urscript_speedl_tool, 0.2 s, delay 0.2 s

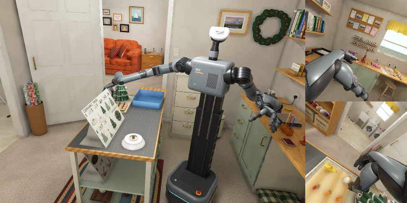R -380 727 1709, 0 100 1, -99 0 16, 52, tips 17 12 124, 27 81 124, 6 81 124, -16 81 121. L 606 498 899, -75 46 -48, -43 22 88, 96, tips 17 13 122, 29 -106 123, 6 -107 125, -18 -107 121. Base. Camera 836, 2 41 91, 100 -5 0

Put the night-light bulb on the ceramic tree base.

speedl(in_tool([0.000, 0.002, 0.001, 0.03, 0.01, 0.01]), a=5) # right
rq_move(117) # right
set_thumb([0.000, 0.000, 0.000]) # right
set_index([0.000, 0.000, 0.000]) # right
set_middle([0.000, 0.000, 0.000]) # right
set_ring([0.000, 0.000, 0.000]) # right
speedl(in_tool([0.000, 0.000, 0.000, 0.00, 0.00, 0.00]), a=5) # left
rq_move(0) # left
set_thumb([0.000, 0.000, 0.000]) # left
set_index([0.000, 0.000, 0.000]) # left
set_middle([0.000, 0.000, 0.000]) # left
set_ring([0.000, 0.000, 0.000]) # left
set_base([0.000, 0.000, 0.00])
